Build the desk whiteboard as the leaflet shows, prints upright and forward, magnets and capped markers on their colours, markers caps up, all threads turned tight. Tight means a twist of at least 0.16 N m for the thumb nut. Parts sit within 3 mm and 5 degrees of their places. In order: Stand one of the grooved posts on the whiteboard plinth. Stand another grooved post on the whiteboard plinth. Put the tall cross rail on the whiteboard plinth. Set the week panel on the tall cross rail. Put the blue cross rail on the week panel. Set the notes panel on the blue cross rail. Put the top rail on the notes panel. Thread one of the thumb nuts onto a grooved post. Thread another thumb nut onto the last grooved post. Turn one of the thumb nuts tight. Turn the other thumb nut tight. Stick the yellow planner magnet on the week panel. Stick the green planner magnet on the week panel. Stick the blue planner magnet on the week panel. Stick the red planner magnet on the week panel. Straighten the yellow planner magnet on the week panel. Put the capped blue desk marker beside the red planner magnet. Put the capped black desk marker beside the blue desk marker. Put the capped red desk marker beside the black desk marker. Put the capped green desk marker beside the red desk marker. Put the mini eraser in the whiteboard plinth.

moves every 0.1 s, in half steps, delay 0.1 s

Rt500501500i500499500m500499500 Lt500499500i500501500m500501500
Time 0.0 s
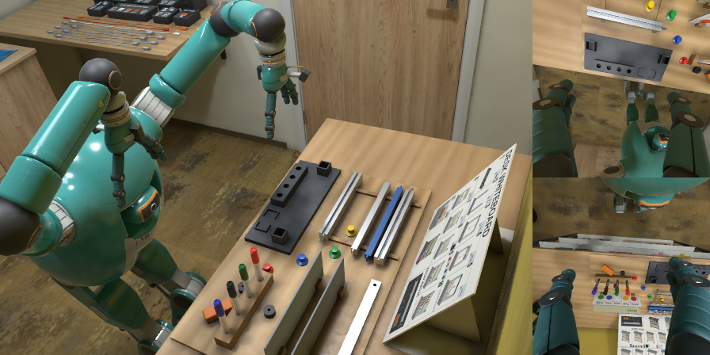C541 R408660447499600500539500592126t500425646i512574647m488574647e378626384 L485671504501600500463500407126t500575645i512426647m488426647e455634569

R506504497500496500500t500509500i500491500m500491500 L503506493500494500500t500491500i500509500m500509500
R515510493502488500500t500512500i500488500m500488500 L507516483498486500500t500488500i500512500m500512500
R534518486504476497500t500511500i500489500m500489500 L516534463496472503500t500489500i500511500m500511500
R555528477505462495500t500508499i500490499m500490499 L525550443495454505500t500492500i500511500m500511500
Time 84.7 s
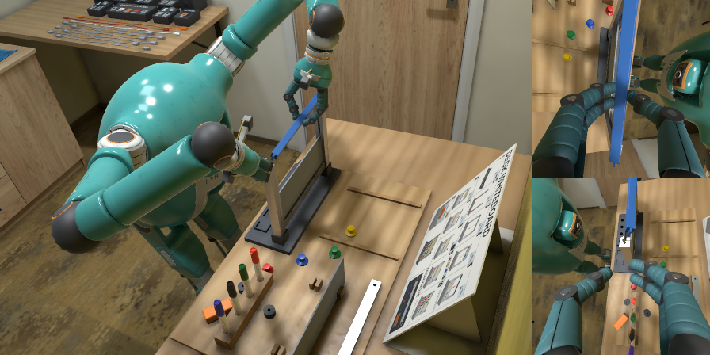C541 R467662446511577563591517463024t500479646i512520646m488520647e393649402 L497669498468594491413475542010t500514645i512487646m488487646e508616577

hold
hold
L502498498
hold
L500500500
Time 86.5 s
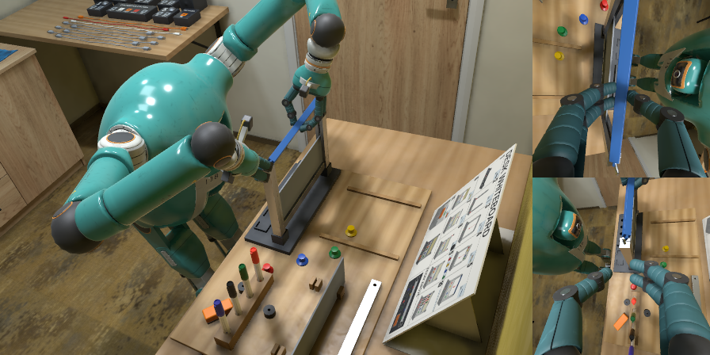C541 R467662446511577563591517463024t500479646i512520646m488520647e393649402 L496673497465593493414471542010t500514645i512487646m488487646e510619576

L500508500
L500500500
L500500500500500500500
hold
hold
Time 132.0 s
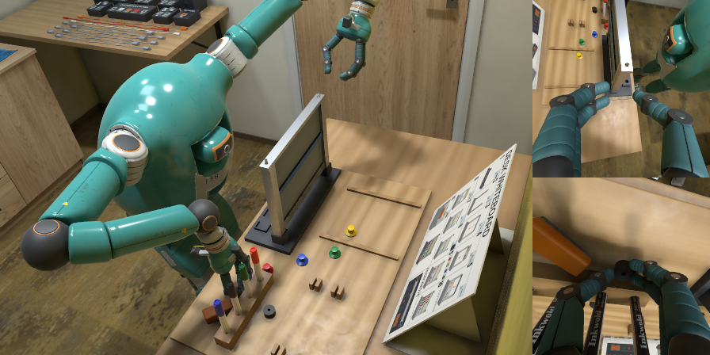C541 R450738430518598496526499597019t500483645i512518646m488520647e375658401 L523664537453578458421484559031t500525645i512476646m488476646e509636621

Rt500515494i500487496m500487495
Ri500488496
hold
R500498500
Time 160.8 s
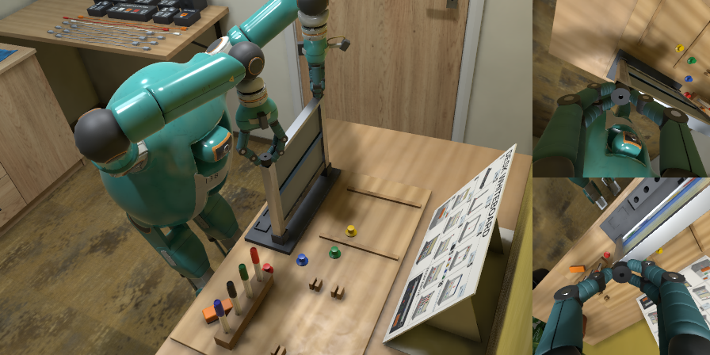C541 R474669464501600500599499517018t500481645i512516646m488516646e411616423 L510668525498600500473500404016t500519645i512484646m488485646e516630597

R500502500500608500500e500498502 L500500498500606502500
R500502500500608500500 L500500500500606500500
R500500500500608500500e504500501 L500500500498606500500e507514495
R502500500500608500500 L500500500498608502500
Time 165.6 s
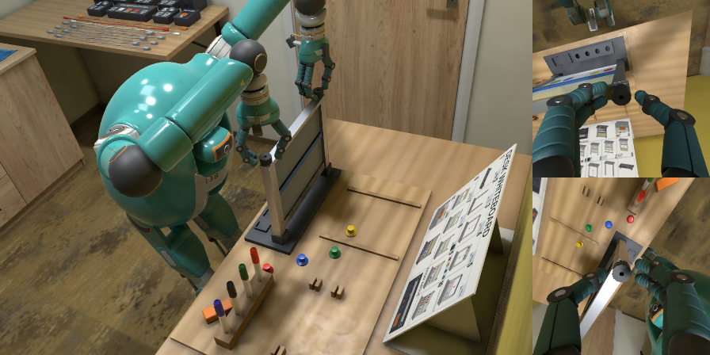C541 R474669464499600499401499487038t500472645i512527647m488527647e422633416 L509668525501600499564500576037t500528645i512473646m488473647e505616600

R500502500500498500500
hold
Rt500504500i500495500m500496500 Lt500496500i500504500m500504500
Rt500505500i500494500m500495500 L502500500t500495500m500505500
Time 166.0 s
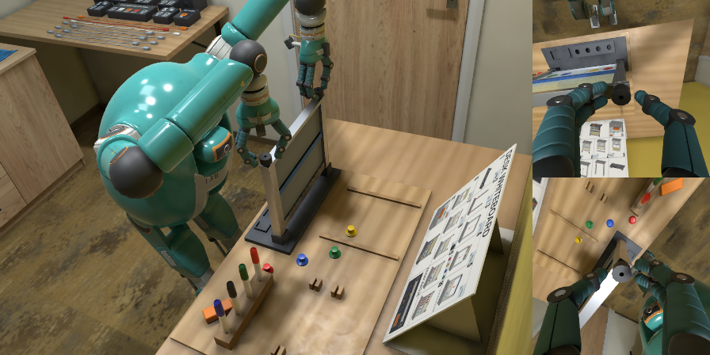C541 R474669464499600499401499486037t500473645i512526647m488527647e422633416 L510668525501600499564500577036t500527645i512473646m488473647e505616600

Rt500505500 Li500504500m500505500
Rt500505500i500494500m500495500 Lt500495500i500504500m500505500
Rt500505500i500494500m500495500 Lt500495500i500504500m500505500
Rt500505500i500494500m500495500 Lt500495500i500504500m500505500
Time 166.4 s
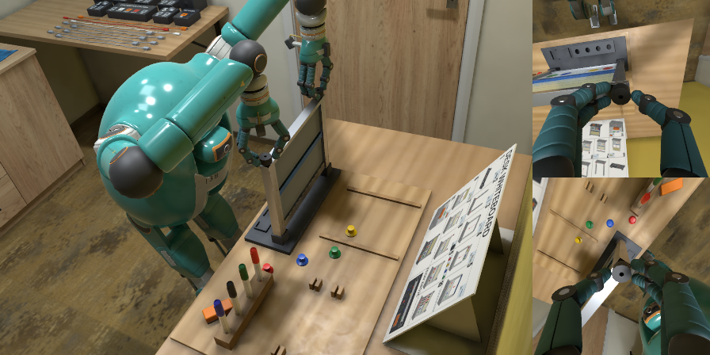C541 R474669464499600499401499486024t500479645i512519647m488520647e422633416 L510668525501600499564500577024t500521645i512479646m488480647e505616600

Rt500505500i500494500m500495500 Lt500495500i500504500m500505500
Rt500501500i500498500m500499500 Lt500501500i500504500m500501500
R500500498t500511495i500491496m500492497 Lt500501500i500504501
Rt500522489i500483492m500484493 Lt500498499i500499500m500502499
Rt500529484i500477489m500478490 Lt500486495i500506497m500510497
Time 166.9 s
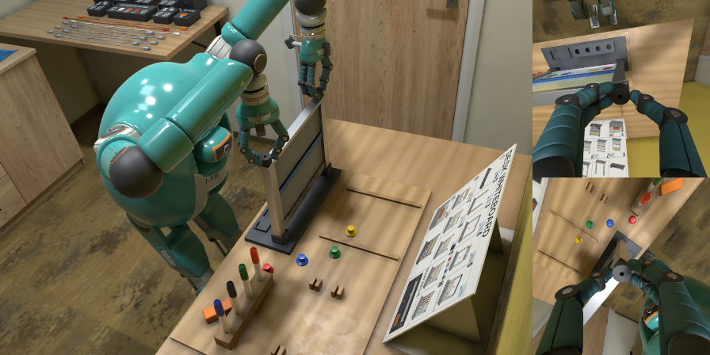C541 R474669463499600499401499486019t500481645i512516647m488518646e422633416 L510668525501600499564500577021t500521646i512483647m488481647e505616600

Rt500528486 Lt500476489i500515493m500518493
L500500500t500470485i500522491m500524490
Li500521491
Rt500525488i500480491m500480492 Lt500473486
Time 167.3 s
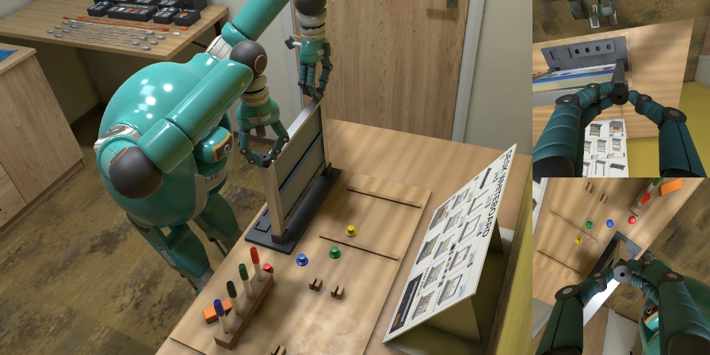C541 R474669463499600499401499486016t500483644i512515646m488517646e422633416 L510668525501600499564500577016t500516645i512483646m488483646e505616600

Rt500519492i500484494m500485495 Li500521491
R498496502
hold
R500498500
hold
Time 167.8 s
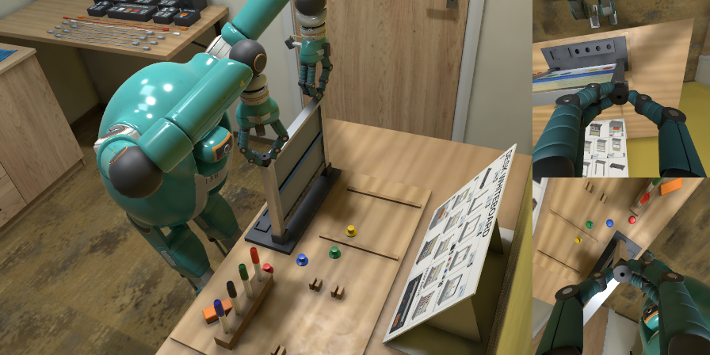C541 R474669464499600499401499486017t500482645i512515647m488517646e422633416 L510668525501600499564500577016t500516645i512483646m488483646e505616600

hold
R500500500500548500500e493484505 L502500500500548500500
R500500498500596500500 L502500500500596500500
R500498498500612498500 L502500500500612500500
R500500498500614498500e485478507 L502500498500614500500
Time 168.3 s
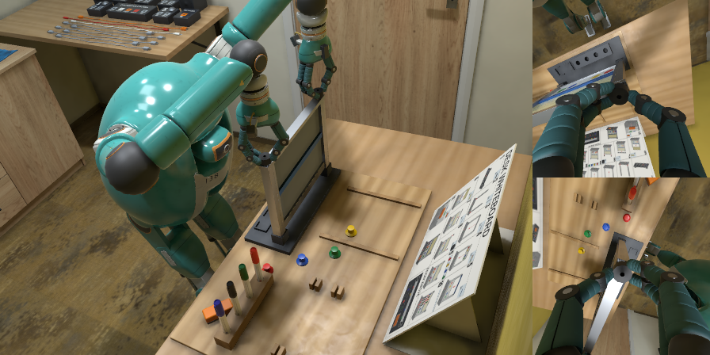C541 R474669463499600499405499532017t500482645i512515647m488517646e420630417 L510668525501600498591500541016t500516645i512483646m488483646e508619600

R500500500502614500500 L502500498500614500500
R500498500502616500500e485478507 L500500500498616502500
R500498500500616500500 L498500500498616502500
R498498500500614498500e485478508 L498500498500614500500
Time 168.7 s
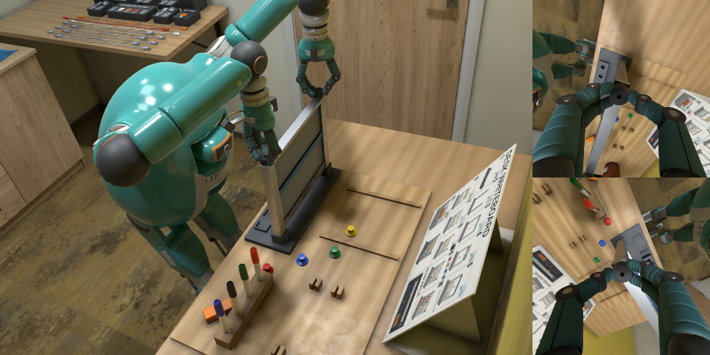C541 R474669463499600500464499593017t500482645i512515647m488517646e417625418 L510668525498600498590501456016t500516645i512483646m488483646e512624599

R498500500500614498500 L498500498500616500500e511514490
R498500500502614500500e483478509 L498498498498614500500
R498498500502616500500 L498498498498616500500
R500498502500614500500e486476512 L498500498498616500500
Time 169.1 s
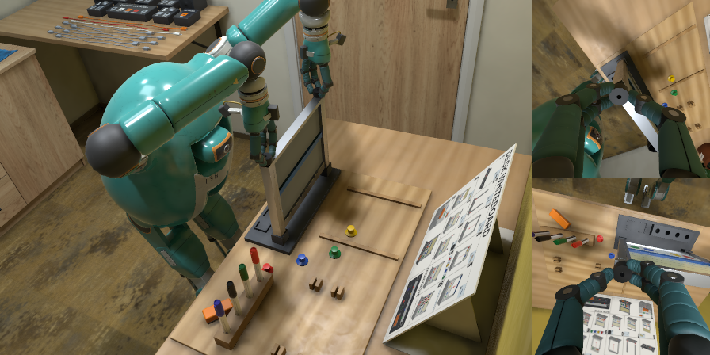C541 R474669463500600501548499588017t500482645i512515647m488517646e413620420 L510668525498600500524500403016t500516645i512483646m488483646e514627597

R500500502500614500500 L498502500500614500500
R500500502500614498500e488478514 L498500500500614500500
R498500500500614498500 L496498501498614502500
R498498502502614500500e486476516 L496498503498614502500e509514494
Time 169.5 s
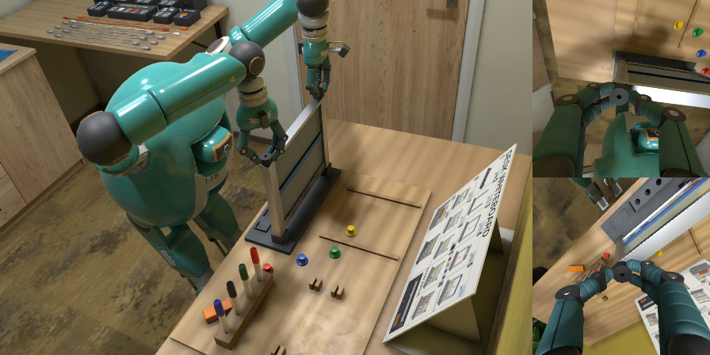C541 R474669464501600500598499520017t500482645i512515647m488517646e410616423 L509669525499600502441501419016t500516645i512483646m488483646e517631595

R500498502502612500500 L498500502498612500500
R502498502500610498500e497490509 L498500502498610500500
R502500500500610500500e502500500 L498500502500610502500e509516494
R502500500502608500500 L500500502500608500500e500500500
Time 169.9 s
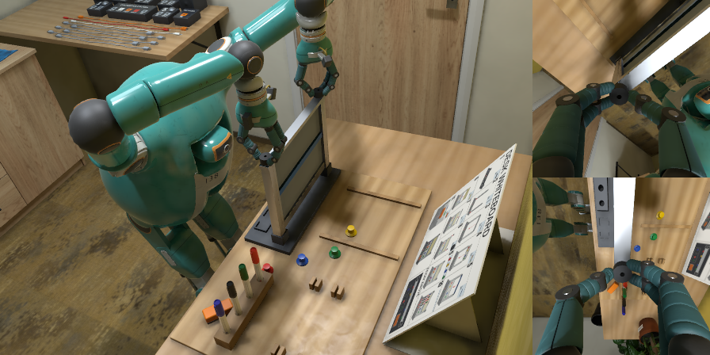C541 R474669464501600500579499439017t500482645i512515647m488517646e409613425 L509669525500600502400500491016t500516645i512483646m488483646e519635594

R500498500502608500500e502500500 L500498502498608500500e498498502
R500498502500610498500e506506497 L501498504500610502500
R502498500500610498500e504504499 L500500502500610502500
R502500500500610500500 L502500502500610502500e508516497
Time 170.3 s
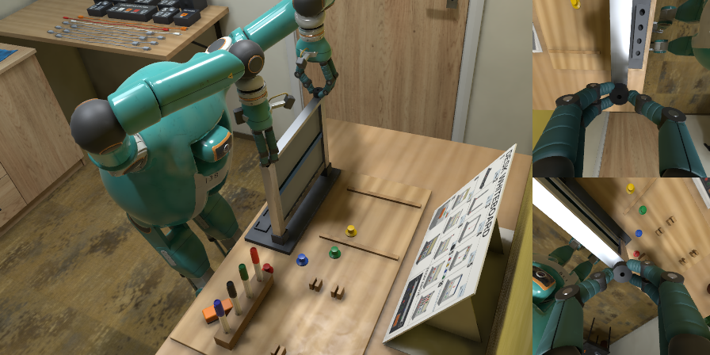C541 R474669464501600499509499400017t500482645i512515647m488517646e410613425 L509669526501600502426500567016t500516645i512483646m488483646e520637594

R500500500502580500500 L502498502500580500500
R498498500500536500500 L500498500500536500500
L498500500
hold
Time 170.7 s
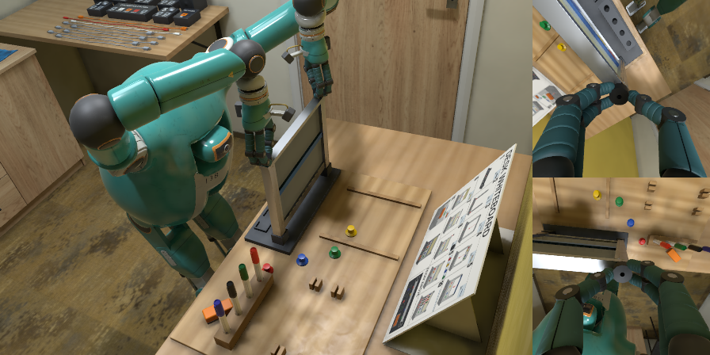C541 R474669464500600498462499407017t500482645i512515647m488517646e410611427 L510668526502600501465500594016t500516645i512483646m488483646e521638594

Rt500518492i500485494m500485494 Lt500475487m500522490
Rt500509497i500493498m500493498 L500500500t500488495i500510496m500511496
R500500500502498498500t500499500i500501500m500500501e501510492 L499498496500498500500t500501500i500500501m500500501e498492500
R500500500502494498500t500498500i500502500m500502500e504516487 L501498496500494502500t500501500i500498500m500498500e494488501
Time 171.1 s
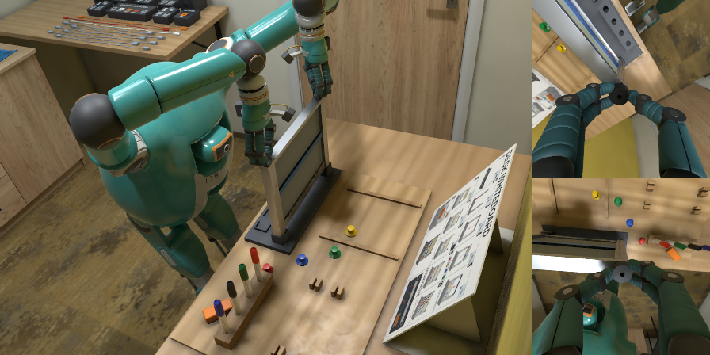C541 R474669464501600499463499407019t500481645i512516647m488518647e410612426 L510669526502600501464500593018t500518645i512483646m488483647e520638593

R498500498500492500500t500498500i500503500m500503500e504514489 L500498498500492502500t500502500i500497500m500497500e494488503
R500498498500480500500t500497500i500503500m500504500e505510491 L500498500500480500500t500502499i500496499m500496499e495488505
R500498500500462500500t500492500i500510500m500508500 L500498500500462500500t500508500i500492500m500492500
R500498500500438500500m500506500 L500498500500436500500t500508500i500492500m500493500
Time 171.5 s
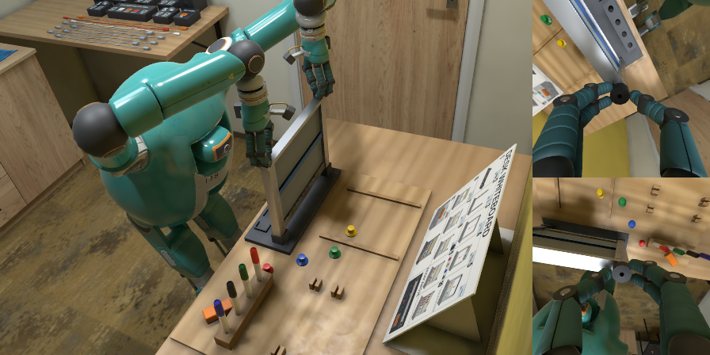C541 R474668464502600499480499402028t500477645i512520647m488523647e410615424 L510668525501600501449500586026t500521645i512478646m488478646e519635594

R500500500498412500500t500495500 L500500500502410500500i500495501e490482504
R500500500498396500500i500503500 L500500500502396500500
R500500500498392500500e510520488 L500500500502392498500
R500500500500392500500 L500500500500392498500
